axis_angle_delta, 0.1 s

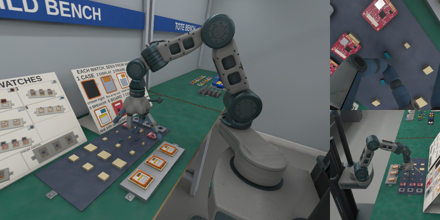R 525 4 856, 1 0 -100, -2 100 0, 0, tips 0 -8 157, 112 0 148, 0 8 157, -112 0 148. Base. Camera 160 519 1253, 38 -82 -42, -88 -46 9

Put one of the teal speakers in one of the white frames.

position: -2.9 4.1 0.7; rotation: -0.24 0.34 -0.91 0.7; thumb: 0.0 0.3 -0.1; index: 0.0 0.0 0.0; middle: 0.0 -0.5 -0.2; ring: 0.0 0.0 0.0
base: 0.0 0.0 0.0
